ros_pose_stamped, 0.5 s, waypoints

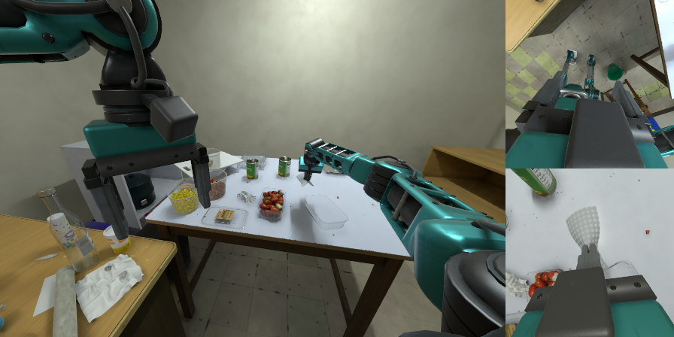R 558 -672 115, 36 -39 -85, -74 -67 0, 2. L 342 -62 332, 0 0 -100, 0 -100 0, 94. Camera 117 -52 481, 75 -52 -41, -57 -82 0
right_pose: {position: {x: 0.5577, y: -0.6723, z: 0.1153}, orientation: {x: 0.879, y: -0.389, z: 0.252, w: 0.111}}
right_gripper: {position: 0.0017}
left_pose: {position: {x: 0.3417, y: -0.0624, z: 0.3322}, orientation: {x: 1.000, y: 0.000, z: -0.001, w: 0.000}}
left_gripper: {position: 0.0940}

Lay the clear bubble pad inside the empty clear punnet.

right_pose: {position: {x: 0.3819, y: -0.6063, z: 0.1176}, orientation: {x: 0.939, y: -0.208, z: 0.269, w: 0.061}}
right_gripper: {position: 0.0046}
left_pose: {position: {x: 0.3411, y: -0.0625, z: 0.3324}, orientation: {x: 1.000, y: 0.000, z: 0.000, w: 0.000}}
